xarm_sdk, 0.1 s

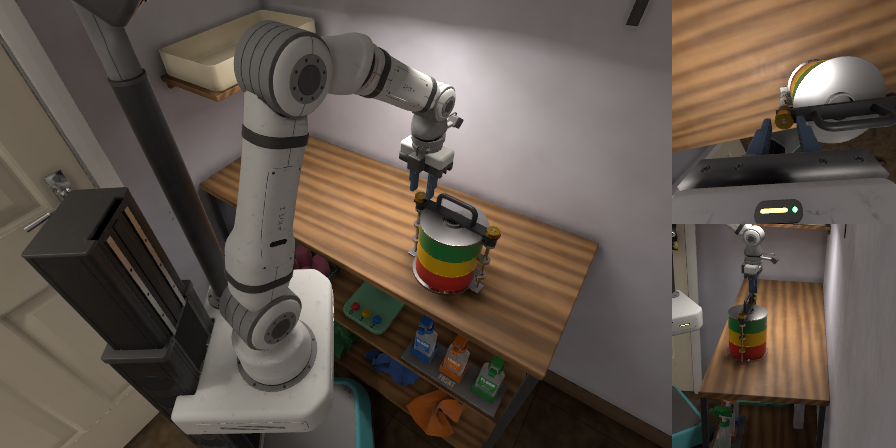R 393 320 228, -1 0 -100, 69 -72 -1, 35. Base. Camera 236 -379 810, -5 72 -70, 100 0 -7
arm.set_servo_cartesian([393.4, 320.2, 228.2, -179.6, 0.2, 43.7])
arm.set_gripper_position(271)
base.move(0.0, 0.0, 0.0)

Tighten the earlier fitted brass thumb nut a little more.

arm.set_servo_cartesian([393.7, 320.3, 216.4, -179.6, 0.2, 43.6])
base.move(0.1, 0.0, 0.0)
